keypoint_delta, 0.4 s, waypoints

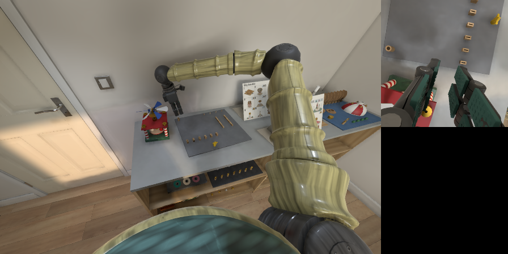R -76 455 645, 24 97 6, 22 0 -98, 26. Base. Head -21 42. Camera 1490, 0 68 74, 100 0 0

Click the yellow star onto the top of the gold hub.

R651548460469506491471504492 B500500500
